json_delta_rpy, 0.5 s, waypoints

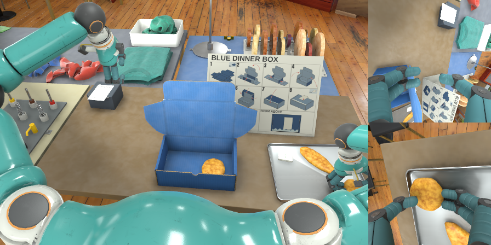R 414 -522 16, 0 -34 -94, 0 94 -34, 41, tips 0 -29 129, 12 28 131, -12 29 131. L 574 210 339, 45 -3 -89, 89 -3 45, 32, tips 0 25 129, 12 -24 131, -12 -24 130. Base. Camera -196 -77 805, 75 10 -65, 9 -99 -5

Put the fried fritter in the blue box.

{"right": {"position": {"x": -0.3, "y": -6.4, "z": 29.7}, "rotation": {"roll": -11.8, "pitch": 0.3, "yaw": 0.0}, "thumb": {"thumb_x": 0.0, "thumb_y": 0.1, "thumb_z": 0.0}, "index": {"index_x": 0.0, "index_y": -1.1, "index_z": -0.2}, "middle": {"middle_x": 0.0, "middle_y": -1.0, "middle_z": -0.2}}, "left": {"position": {"x": 0.0, "y": 0.1, "z": 0.5}, "grip": 0.26, "thumb": {"thumb_x": 0.0, "thumb_y": 0.6, "thumb_z": 0.8}, "index": {"index_x": 0.0, "index_y": -0.1, "index_z": -0.1}, "middle": {"middle_x": 0.0, "middle_y": 0.5, "middle_z": -0.1}}, "base": {"forward": 0.0, "left": 0.1, "turn_left": 0.0}}
